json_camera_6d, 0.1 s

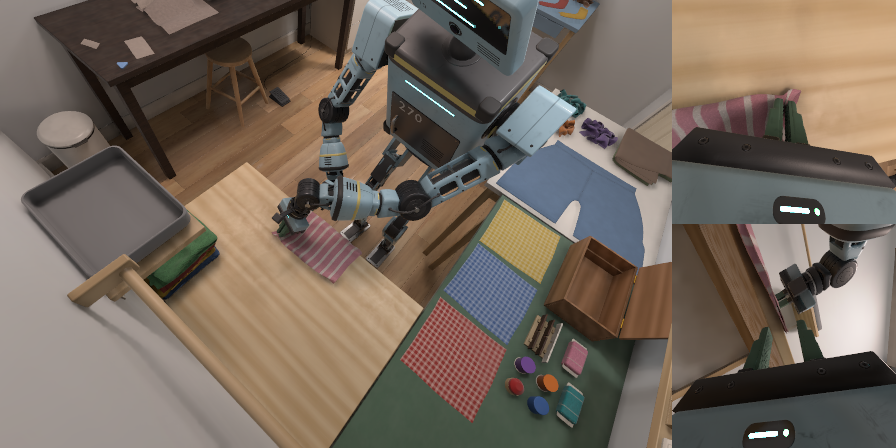R -81 -78 1141, -38 40 -83, 37 -76 -53, 36. L -183 27 1023, -50 55 68, -47 -82 32, 6. Base. Camera 1709, 14 -46 -87
{"right": {"position": [-0.081, -0.078, 1.141], "rotation": [0.847, 0.511, -0.145, 0.368, -0.762, -0.532], "gripper": 0.036}, "left": {"position": [-0.183, 0.027, 1.023], "rotation": [-0.730, 0.158, -0.664, -0.469, -0.823, 0.320], "gripper": 0.006}, "base": [0.000, 0.000, 0.000]}

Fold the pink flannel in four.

{"right": {"position": [-0.084, -0.079, 1.137], "rotation": [0.843, 0.517, -0.151, 0.334, -0.721, -0.607], "gripper": 0.033}, "left": {"position": [-0.180, 0.029, 1.025], "rotation": [-0.726, 0.180, -0.663, -0.490, -0.812, 0.317], "gripper": 0.007}, "base": [0.000, 0.000, 0.000]}
